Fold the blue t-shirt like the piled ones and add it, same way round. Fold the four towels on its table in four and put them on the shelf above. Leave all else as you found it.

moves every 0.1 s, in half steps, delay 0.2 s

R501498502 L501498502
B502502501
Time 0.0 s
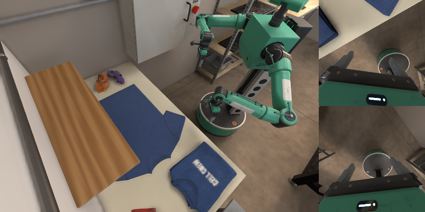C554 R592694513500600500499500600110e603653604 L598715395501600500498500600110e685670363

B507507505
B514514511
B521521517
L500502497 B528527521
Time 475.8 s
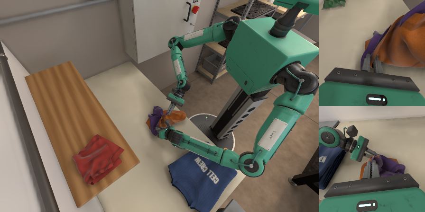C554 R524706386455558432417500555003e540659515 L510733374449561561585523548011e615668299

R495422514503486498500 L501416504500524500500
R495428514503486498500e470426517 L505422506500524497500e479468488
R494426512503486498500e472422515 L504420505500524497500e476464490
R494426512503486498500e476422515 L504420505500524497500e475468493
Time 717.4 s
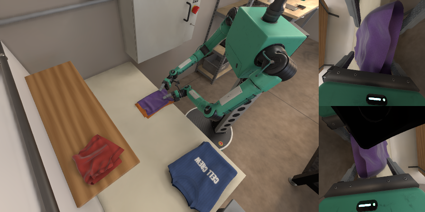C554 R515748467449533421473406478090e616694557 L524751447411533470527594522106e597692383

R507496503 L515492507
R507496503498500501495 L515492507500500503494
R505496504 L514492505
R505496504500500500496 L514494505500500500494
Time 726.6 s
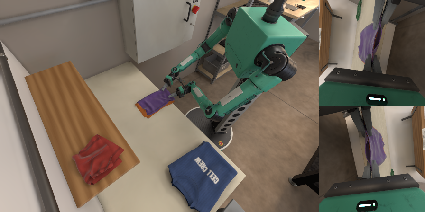C554 R518743470448532421474406479004e618691563 L533743452411532469527594521005e599693384

R536490471501526504500 L523488464499520506500
R543484464500532507500 L526484454499524506500
R539478465500532507500 L526482457499522506500
R532474469500532507500 L521476460497522507500
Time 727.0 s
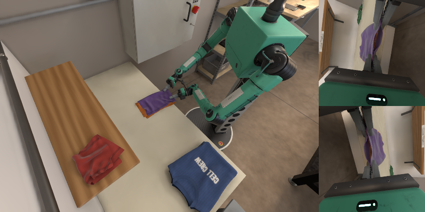C554 R522742467438532428473405481004e621691564 L535742447407530477527595518006e599692376

R527472473499532506500 L515474462497522507500
R526472474499530506500 L510472463499520506500
R521468475502526503500 L510470466501518502500e489466434
R510462473507516493500 L506462464506510491500e488464439
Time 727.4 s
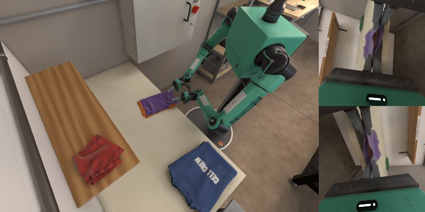C554 R530736460421528446474404488004e622692563 L540737438404526494525596512006e599686356

R501458470510502480500 L501458464509498479500
R491452467512494472500 L495452462511492475500
R484448465512492472500 L494448460512492472500
R481446464513492473500 L492444461511492475500
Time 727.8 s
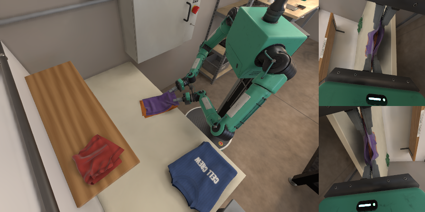C554 R531727453422540452463409484004e612690563 L540728431407538499537591517006e598679343

R479444464513492473500 L490442463511492475500e487460458
R477442468511494475500 L488442467510492476500e483458463
R473438470512494476500 L485440469510492476500e484458467
R474434474511494477500 L484436475508492477500e481460474
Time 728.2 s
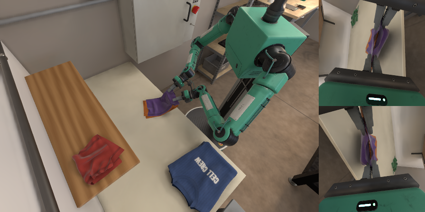C554 R527717445433556452449418475004e595685561 L538718424415553499551582526006e597673336

R473432480509494481500 L482432478508494480500e478460479
R472430485505496486500 L480430482505496484500e476460483
R472428488503498488500 L478428486503496488500
R473426493503500490500 L477428489502496489500
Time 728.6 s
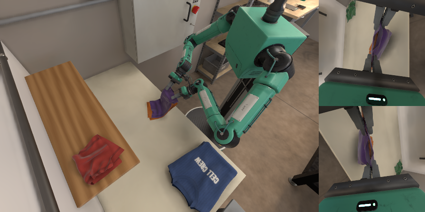C554 R522702439445570454438429467004e575675554 L533703419425566499562571533006e592662328

R469426495503498490500 L477430492502496489500
R469424498501498492500 L475426496501498492500
R470426502501500492500 L474426499501498492500
R467428506503500493500 L474428502501498492500e463460507
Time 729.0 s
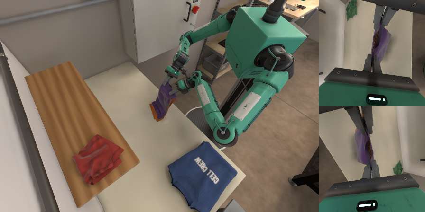C554 R516687438452575454433435464004e565667551 L527688417430571499566566535006e586655328

R469432508503500493500 L476434505501496492500
R479456508502500496500 L485458503
R492482506 L496482501500498497500
hold
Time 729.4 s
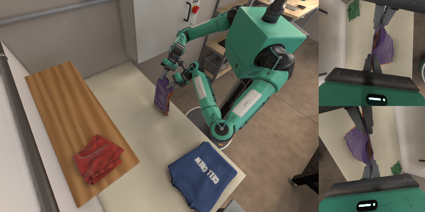C554 R511675438457578455430439462004e558660549 L522675418434575499569562537006e580649329

hold
hold
hold
hold
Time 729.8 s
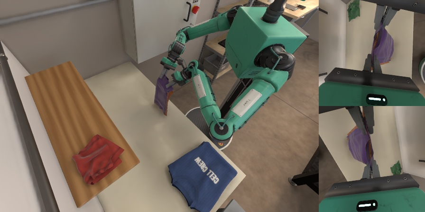C554 R511675438457578455430439462004e558660549 L522675417434575499569562537006e580648329

hold
hold
hold
hold
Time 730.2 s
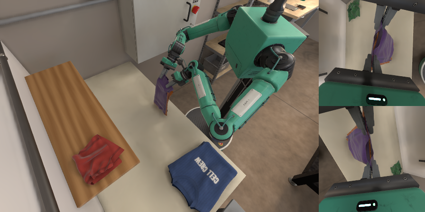C554 R511675438457578455430439462004e558660549 L522675417434575499569562537006e580648329

hold
hold
hold
hold
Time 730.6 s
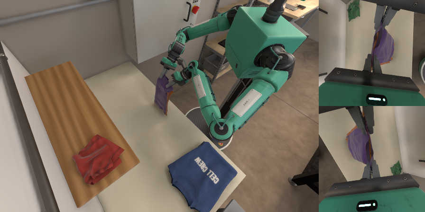C554 R511675438457578455430439462004e558660549 L522675417434575499569562537006e580648329

hold
R497494502 L503496500
R497484502e497486500 L503488500e498488501
R497470502e498472501 L502474499e498474501
R498456504e498460501 L502460499e498462501
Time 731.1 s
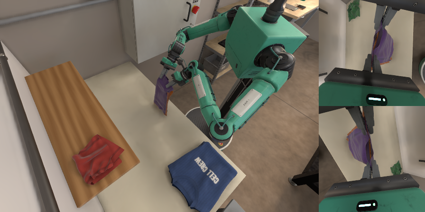C554 R511675438457578455430439462004e558659549 L522675418434575499569562537006e580647329

R498448504e497454500 L504450499e497458502
R497444502e496452498 L504446499e497456502
R497450502e497454500 L503452500e498456501
R497454502e498456501 L502456499e498458501
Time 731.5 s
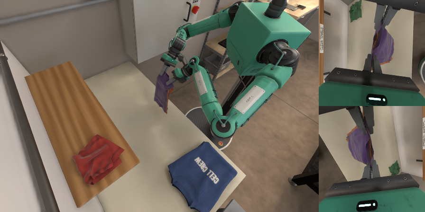C554 R511665438457578455430439462004e557650549 L522665418434575499569562537006e579638329

R495458504e500458500 L502458499e498460501
R497458502e500460500 L502460499e498460501
R498458504e500460500 L503460500e500460503
R498454504e500458500 L503458500e500460503
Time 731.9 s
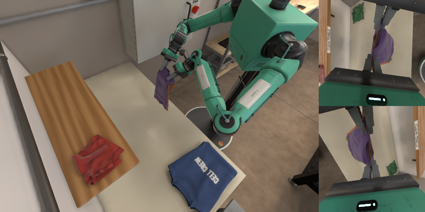C554 R511656438457578455430439462004e557641549 L522656417434575499570562537006e579629329

R498452504e498454501 L503454500e498458501
R497454502e498456501 L502456499e498458501
R497456502e500458500 L502458499e500460500
R497464502e503462500 L503464498e503462500
